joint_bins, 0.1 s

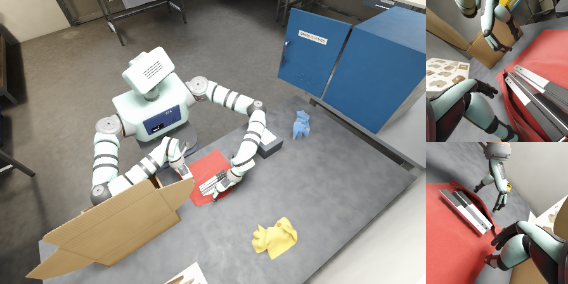R joints 92 45 -68 130 104 -124 144, 417 -42 65, -13 0 -99, 99 0 -13, 20, tips 13 23 105, 18 55 105, 3 56 105. L joints 85 51 -67 90 126 -67 -20, 541 58 34, 0 -2 -100, -4 100 -2, 79, tips 12 6 104, 18 -85 105, 3 -85 105. Torso joints 175. Base. Camera 884 -138 925, -54 28 -79, 54 84 -7

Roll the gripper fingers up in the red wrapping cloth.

128 128 128 128 128 128 128 62 128 128 128 128 128 128 128 128 128 127 128 128 129 127 129 128 255 128 129 128 128 127 128 128 127 128 128 128 128 128
